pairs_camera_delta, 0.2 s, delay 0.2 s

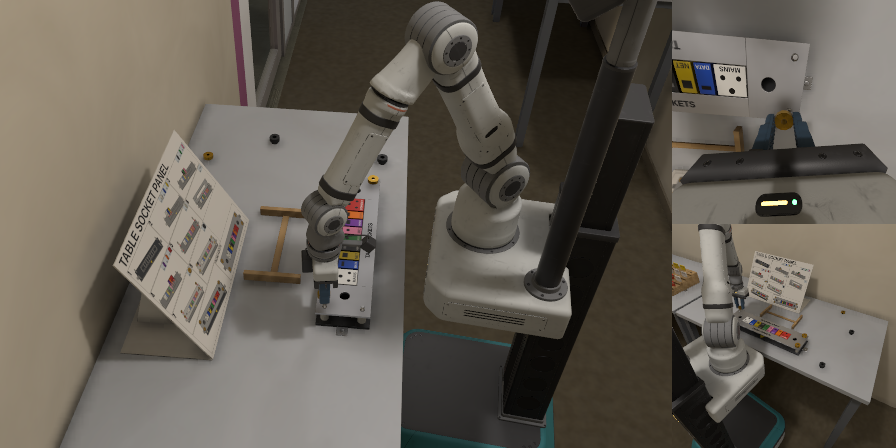R -25 142 1412, -2 73 68, 8 68 -73, 25. Base. Camera 1145, 1 -73 -68

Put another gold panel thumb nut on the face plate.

position x=+2 y=+8 z=-2 rotation rx=-0.1 ry=-5.7 rz=-5.6 grip=-25 | base forward=+0 left=+0 turn_left=+0.0
